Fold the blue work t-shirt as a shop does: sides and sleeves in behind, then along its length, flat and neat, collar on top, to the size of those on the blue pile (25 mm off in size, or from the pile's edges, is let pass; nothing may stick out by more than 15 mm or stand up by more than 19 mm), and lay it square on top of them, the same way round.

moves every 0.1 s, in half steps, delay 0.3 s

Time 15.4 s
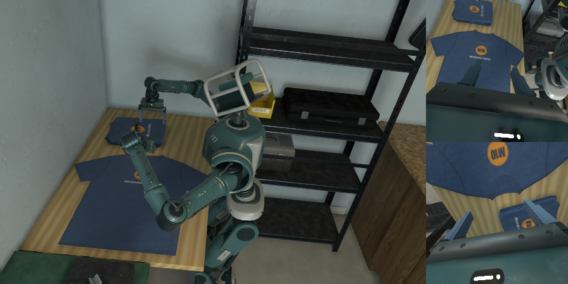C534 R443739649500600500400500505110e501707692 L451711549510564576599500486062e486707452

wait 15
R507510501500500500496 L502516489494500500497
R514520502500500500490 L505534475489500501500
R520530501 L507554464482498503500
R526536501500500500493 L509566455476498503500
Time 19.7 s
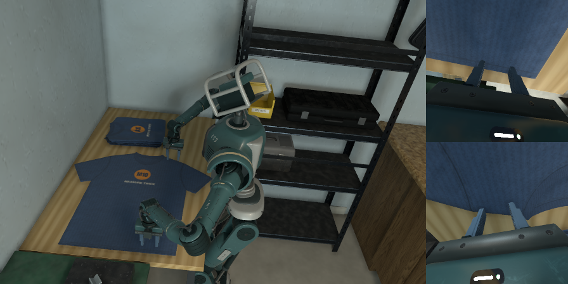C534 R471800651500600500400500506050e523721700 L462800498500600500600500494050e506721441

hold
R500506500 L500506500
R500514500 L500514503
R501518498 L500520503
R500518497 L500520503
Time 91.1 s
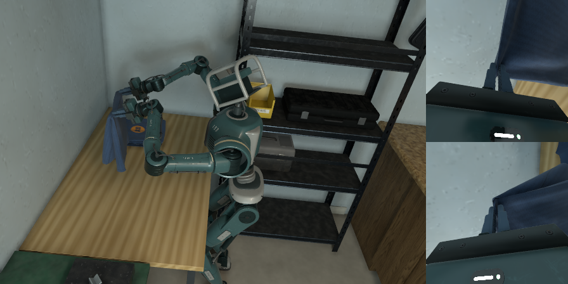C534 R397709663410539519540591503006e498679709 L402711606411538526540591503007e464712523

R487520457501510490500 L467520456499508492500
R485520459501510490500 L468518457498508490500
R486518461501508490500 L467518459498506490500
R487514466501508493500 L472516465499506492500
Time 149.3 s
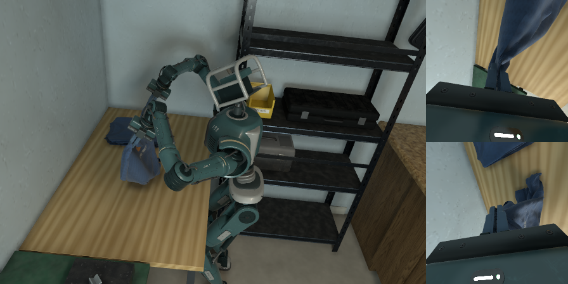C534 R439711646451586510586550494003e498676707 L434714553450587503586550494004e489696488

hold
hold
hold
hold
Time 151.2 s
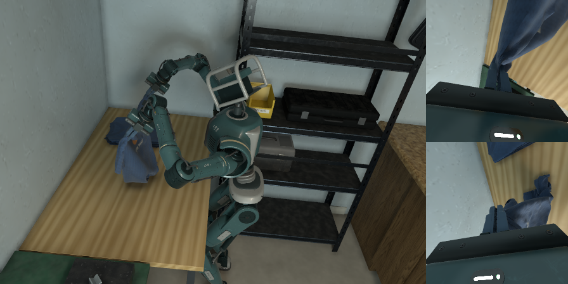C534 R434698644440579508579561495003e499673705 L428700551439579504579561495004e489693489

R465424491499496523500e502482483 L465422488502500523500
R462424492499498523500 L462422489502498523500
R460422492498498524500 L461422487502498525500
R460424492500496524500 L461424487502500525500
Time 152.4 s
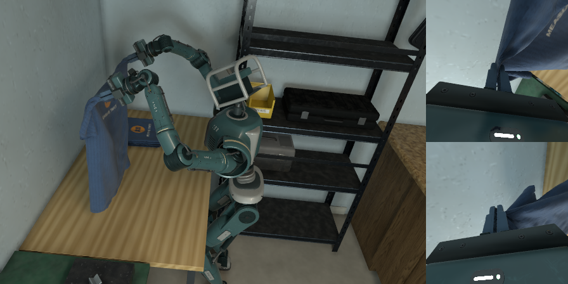C534 R408648639409541502541591498003e497663691 L402650544409541506541591497004e486681499

R467452495501498517500 L468452494501500517500
R474464496500498513500 L475464495501500514500
R483474498499498510500 L484474497499500510500
L491486498500498506500
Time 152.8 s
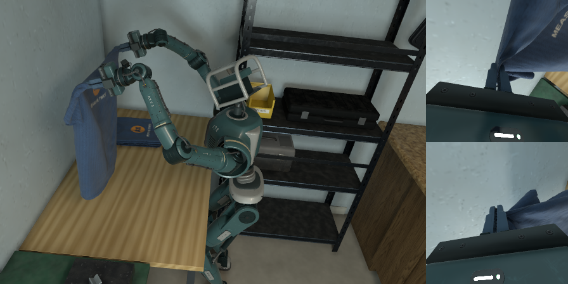C534 R401637637404529500529596499003e495662686 L394639542404529506529596498004e485678503

R499494502
hold
hold
hold
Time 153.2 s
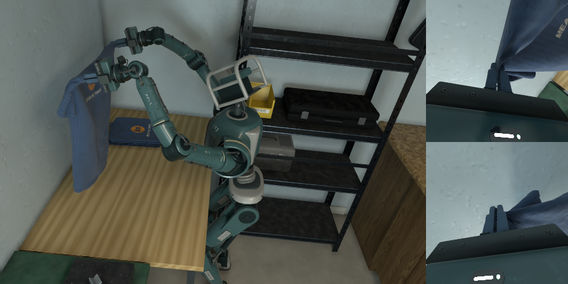C534 R399634637403526499526597499003e494662684 L393636542404526506526597498004e484677505

hold
hold
hold
hold
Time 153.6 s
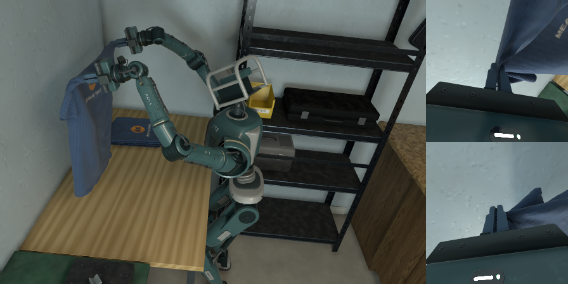C534 R399634637403526499526597499003e494662684 L393636542404526506526597498004e484677505

hold
hold
hold
hold
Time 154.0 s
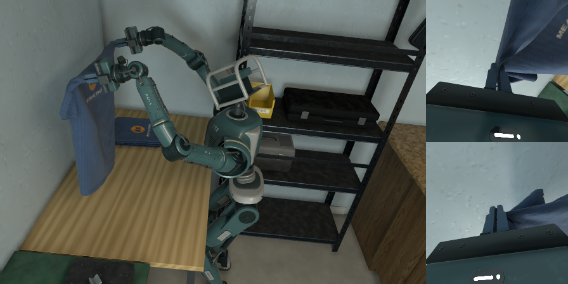C534 R399634637403526499526597499003e494662684 L393636542404526506526597499004e484677505

hold
hold
hold
hold
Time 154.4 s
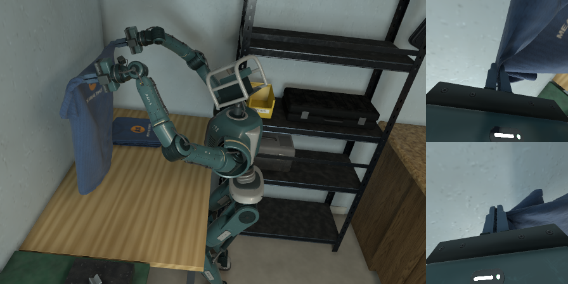C534 R399634637403526499526597499003e494662684 L393636542404526506526597499004e484677505

hold
hold
hold
hold
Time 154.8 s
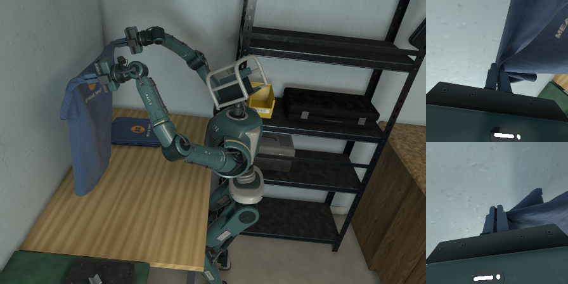C534 R399634637403526499526597499003e494662684 L393636542404526506526597499004e484677505

hold
hold
hold
hold
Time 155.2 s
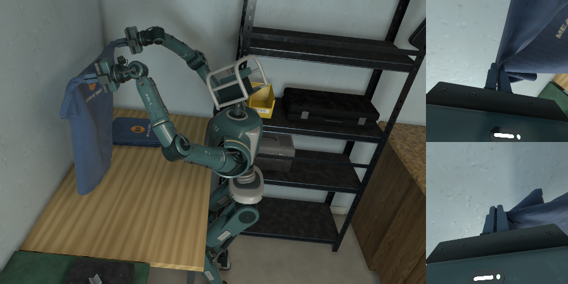C534 R399634637403526499526597499003e494662684 L393636542404526506526597499004e484677505

hold
hold
hold
hold
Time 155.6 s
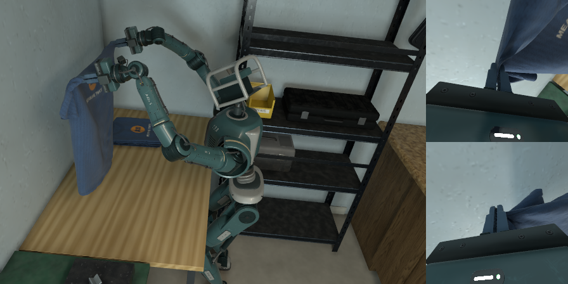C534 R399634637403526499526597499003e494662684 L393636542404526506526597499004e484677505

hold
hold
hold
hold
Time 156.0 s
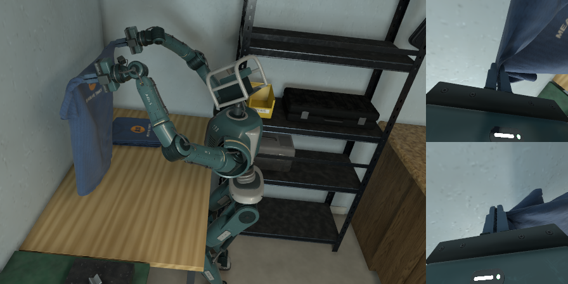C534 R399634637403526499526597499003e494662684 L393636542404526506526597499004e484677505

hold
R500500500
R494500495500500503500 L494500495500500503500
R485500490499500504500 L485500490
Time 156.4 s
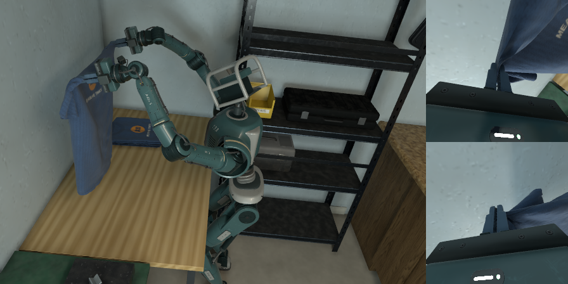C534 R399634637403526499526597499003e494662684 L393636542404526506526597499004e484677505

R473502482500500506500 L472504481500500506500
R464502477501500508500 L464506477501500508500
R454504474501498508500e482504466 L455510472499500510500
R448504471499498510500 L449514470501500511500
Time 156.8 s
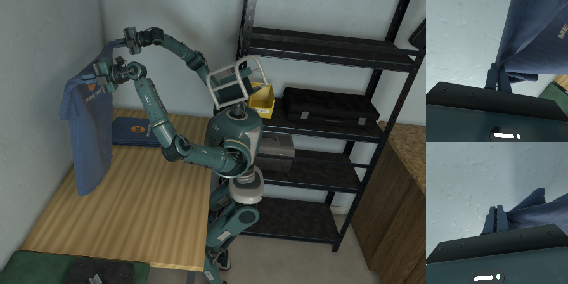C534 R396634635403524499524597498003e493663682 L390636540403524506524597499004e484678505

R444504476501498511500 L443520475501500511500
R440510480501496511500 L439526479502500510500
R437514491499496510500 L437528491501500508500
R439520500501496508500 L439532498501500508500
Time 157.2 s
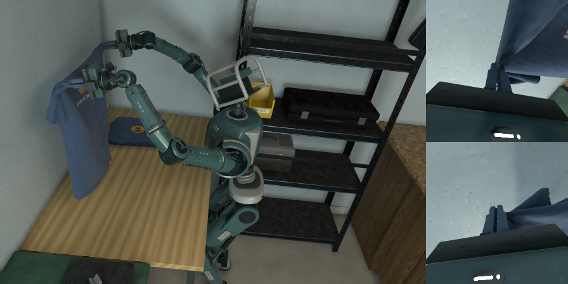C534 R386635630402518498518598499003e488665674 L380640534402517506517598499004e481682504

R444530504499494507500 L442536503499498507500
R449540504500494506500 L449540504500498506500e484514515
R469552502 L469548502500500503500
R494558500500500497500 L493556499500500497500
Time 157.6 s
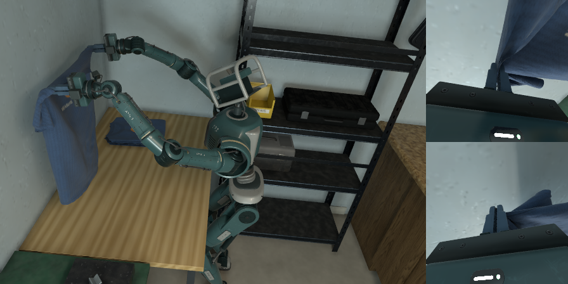C534 R373640628401512494512599499003e482671667 L366647533401512506512599499004e476686509

R524556500498502490500e508502546 L522556495499500492500
R545552499497502485500e516490548 L545550497499500486500
R557550499500502482500 L556550496499500483500
R556550496500504482500 L555552497498500480500
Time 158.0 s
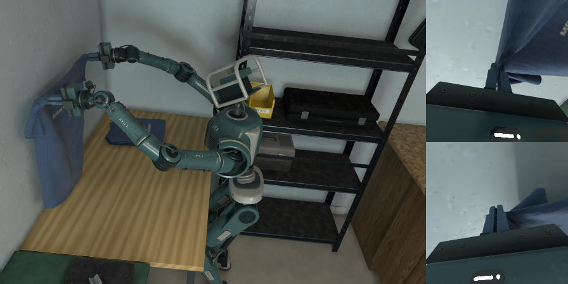C534 R371653628401515493516599499003e480674673 L365659533401515506515599499004e476691505

R554552496498504480500 L554554496498500480500
R554552496500504479500 L554552496498500480500
R556550496500502479500 L556550496500500479500
R556550496500504479500 L556548496498500477500
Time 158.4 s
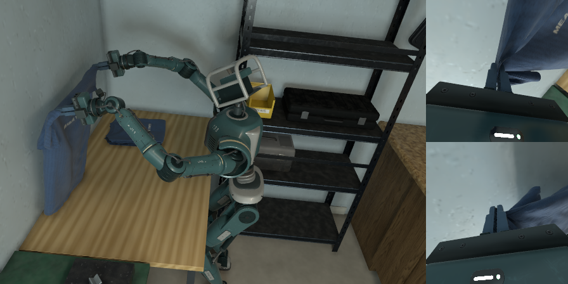C534 R382662628404527495527596498003e484673682 L376669532404527506527596498004e482695495

R556550496500504479500e514492517 L555550497497500479500
R556552496500504479500 L554552496498500480500
R555552497501504480500 L555552494498500480500
R554550496501502480500 L556552496498502480500
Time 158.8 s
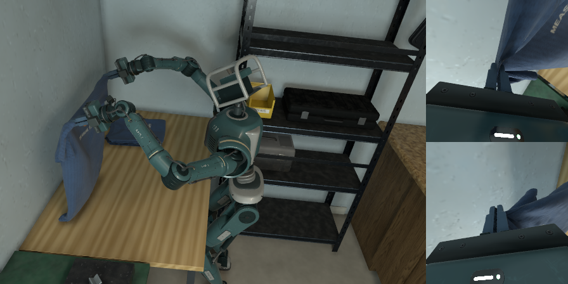C534 R393673627409541498541591497003e486672687 L387679532409541505541591497004e487697489

R555552494500502482500 L555552497498500480500e529506475
R555552494500504482500 L554552496498500480500
R555552497501504480500 L552552497498500480500
R554550496501502480500e506498508 L554554496498500480500
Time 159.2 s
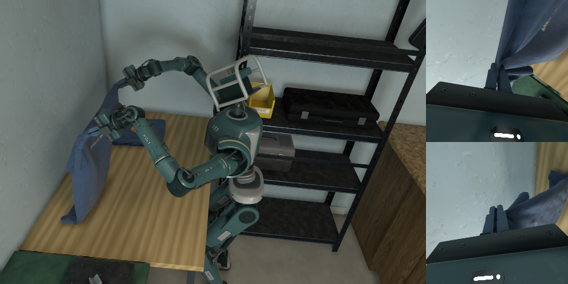C534 R405684626415553500553585497003e488672690 L399691531415553505553585497004e493700484

R554552496500502482500e506498508 L554552496498500480500
R555552497500504482500 L554552496500500482500
R556552496501504480500 L554554496500500482500
R555552494501502480500 L554552496498500480500
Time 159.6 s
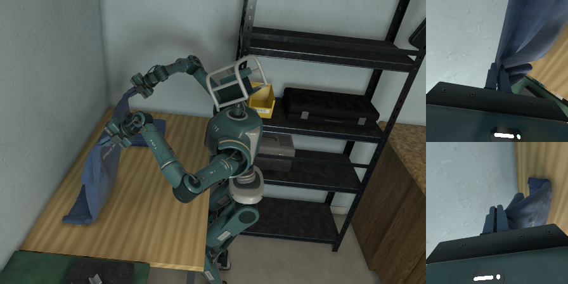C534 R418697626424565502565576496003e490672692 L412703530424565504565576496004e498702479

R554550496501502480500 L554550496498500480500
R555550497501504480500 L555550497498500480500
R556550496503504479500 L556550496498500480500
R558550494504504480500e498498496 L556550496498500480500
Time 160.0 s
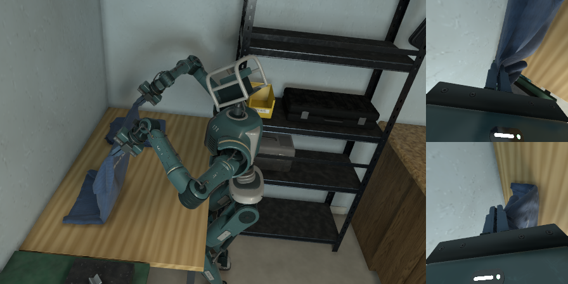C534 R429708625434575504575566495003e489674694 L423714529434575504574567496004e504705476

R558548494504502480500e498498496 L556550496498500480500
R558548497504504480500e495502496 L556550496498500480500
R555546497503504481500e492504493 L554546496498500480500
R552544495503504481500 L551544496498500480500
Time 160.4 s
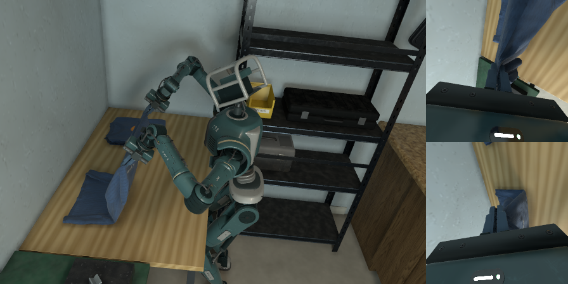C534 R442718624445583508583555495003e489674693 L436725528444583503583556495004e509708473

R548538496504502483500 L547540498499500483500
R539534497505502485500 L539534497499500486500
R530524499503502490500 L530524496499500489500
R520516498501502493500 L520516498
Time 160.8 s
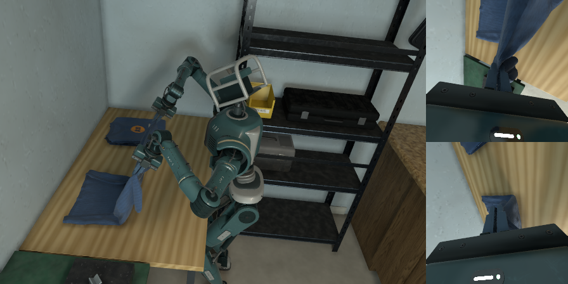C534 R452727623456589512589545494003e487675692 L446734528455589502589545495004e514710471

R511508499 L511510499500500497500
R504504498500500497500
R500500500 L500500500500500497500
hold
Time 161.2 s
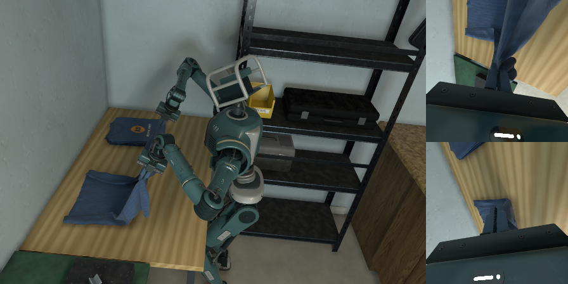C534 R456730623460591513591541494003e486676691 L450737527458591502591542495004e517711470

hold
hold
hold
hold
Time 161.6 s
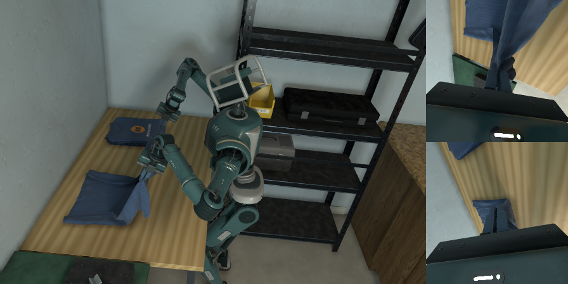C534 R456730623460591513591541494003e486676691 L450737527459591502591541495004e516710470

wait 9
R499500502 L499500502 B499501500
R497500503 L496500505 B498502500
R496500505 L496500505 B498503500
R493500508 L495500506 B497503500
R492500509 L492500509 B496504500
R492500512 L491500511 B495505500
R492500512 L491500511 B495506500
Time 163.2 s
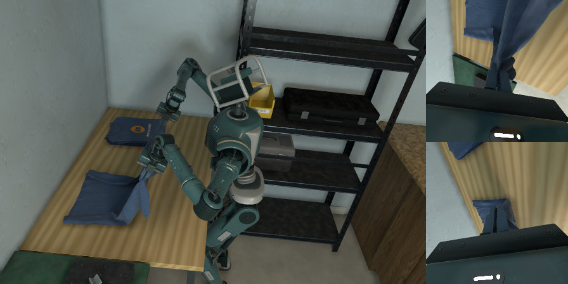C534 R456730623460591513591541494003e487676691 L450737527459591502591541495004e515710470

R488500514 L490500512 B494506500
R487500515 L487500515 B493507500
R486500517 L484498518 B492507500
R486500517 L484498518 B491508500
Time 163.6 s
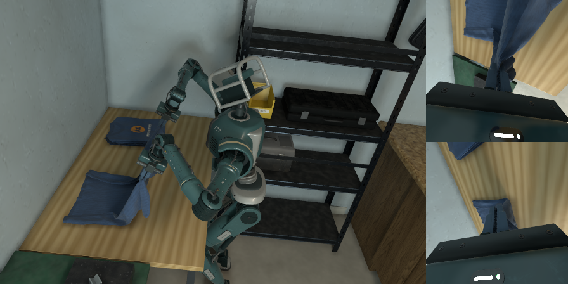C534 R456730623460591513591541494003e490677690 L449737527459591502591541495004e514710468

R483500520 L483500520 B491509500
R482500521 L483500520 B491510499
R482500521 L482500521e477492512 B490510499
R480500523 L480500523e475490513 B489511500
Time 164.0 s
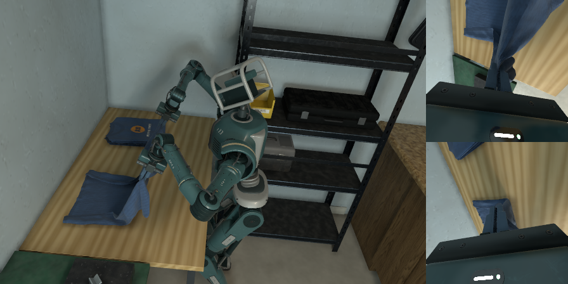C534 R456730623460591513591541494003e494679690 L450737528460591502591541495004e512709467

R482500524 L480498523e474492515 B489511500
R480500523 L479500524e473494516 B489511500
R479500524e510504513 L476500525e473494519 B489512500
R477500527e510504513 L478498526 B488512500
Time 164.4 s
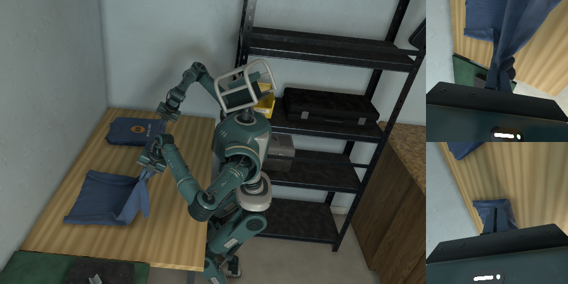C534 R456730624460591513591541494003e499681688 L450737528459591502591541494004e511707466

R478498526e508506515 L479498524 B488512500
R479500527e507508514 L478500526 B487512500
R477500527 L477500527 B487513500
R478500526 L477500527 B488513499
